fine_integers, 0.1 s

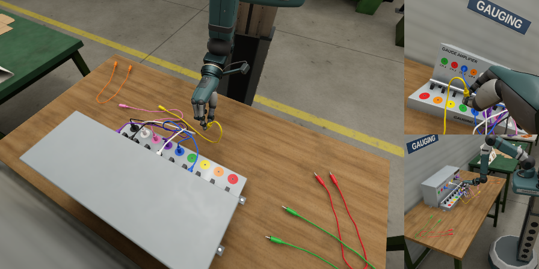R 603 24 981, 46 25 -85, 87 -35 36, 1, tips 16 35 124, 17 57 126, 6 45 63. Camera 929 135 1447, -51 -20 -83, -35 94 -1
60339,2416,98103,23823,17541,8268,135,1591,3494,12431,1656,5739,12578,649,4518,6282

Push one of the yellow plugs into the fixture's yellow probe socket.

64471,3366,97797,25127,16681,9650,0,1826,4990,11928,1842,4405,12080,645,4465,6307
